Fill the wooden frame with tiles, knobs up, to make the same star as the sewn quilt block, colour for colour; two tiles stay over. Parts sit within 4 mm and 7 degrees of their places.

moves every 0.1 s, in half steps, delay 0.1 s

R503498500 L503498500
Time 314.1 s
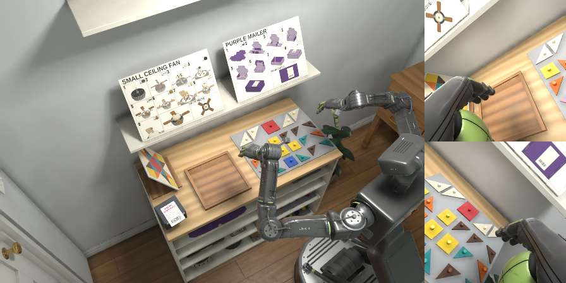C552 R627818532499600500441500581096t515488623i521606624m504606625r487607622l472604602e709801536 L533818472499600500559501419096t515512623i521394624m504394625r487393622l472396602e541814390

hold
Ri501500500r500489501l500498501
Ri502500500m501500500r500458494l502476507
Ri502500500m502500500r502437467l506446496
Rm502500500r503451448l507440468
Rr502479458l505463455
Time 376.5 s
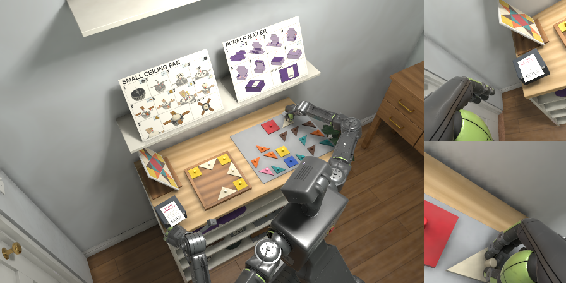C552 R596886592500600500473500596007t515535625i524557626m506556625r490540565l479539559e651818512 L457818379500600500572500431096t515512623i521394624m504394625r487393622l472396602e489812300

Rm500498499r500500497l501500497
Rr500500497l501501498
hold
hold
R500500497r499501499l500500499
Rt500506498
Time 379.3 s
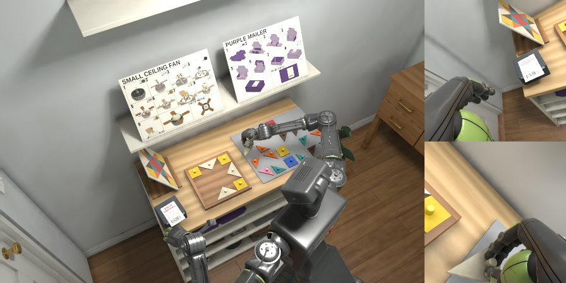C552 R526873533500600500435500576007t514535624i524557626m506556625r490542559l478541553e617813522 L457818379500600500572500431096t515512623i521394624m504394625r487393622l472396602e489813301

R406498418499484502500e401496497
R406498418500484500500e399496491
R406500418500484500500e401502485
R405498420499482502500e400502476 Le496504502
R405498420499482502500e400502469
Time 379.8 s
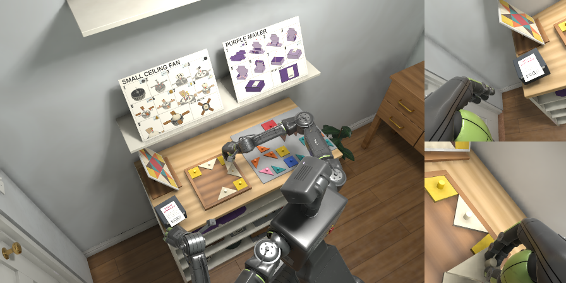C552 R499873510500600500424500565007t514535624i524557626m506556625r490542559l478541553e590812518 L456818378500600500572500431096t515512623i521394624m504394625r487393622l472396602e489812300

R408498422502484501500e405502463
R411498422502484501500e406504455
R417502427499484502500
R426504436499486502500
R439508445500490503500
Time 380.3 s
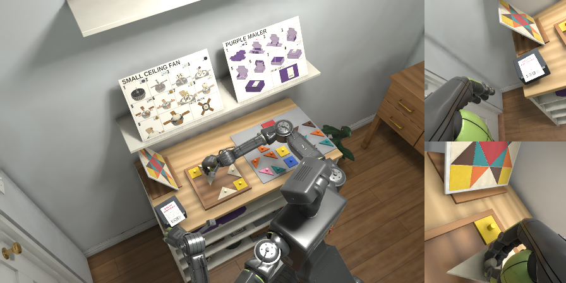C552 R475874490501600499416501554007t514535624i524557626m506556625r490542559l478541553e567814507 L456818378500600500572500431096t515512623i521394624m504394625r487393622l472396602e489813301

R453510459500492503500
R471512473502494501500
R487506487
hold
R503498500499500502500
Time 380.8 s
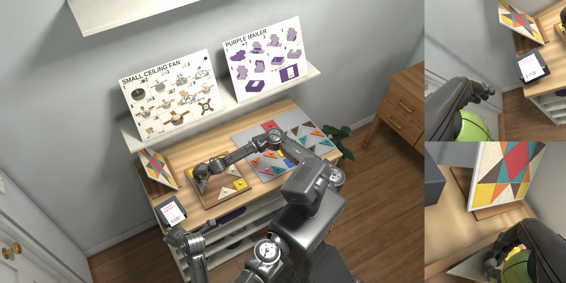C552 R467877483500600500413500550007t514535624i524557626m506556625r490542559l478541553e560817501 L456818378500600500572500431096t515512623i521394624m504394625r487393622l472396602e489813301

hold
R503500500
R502514501502504501500e492500494
R502528501500506503500
R502528501500504503500
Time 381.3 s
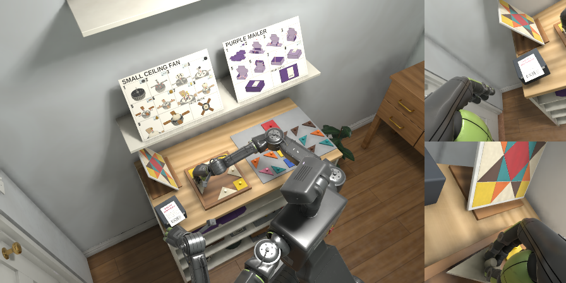C552 R467879483499600500414499551007t514535624i524557626m506556625r490542559l478541553e559817501 L456818379500600500572500430096t515512623i521394624m504394625r487393622l472396602e489813301

R503520502
R502510501500502500500
R500506500
R500502500i499495498m500497499r500501499l501500500
R500500500
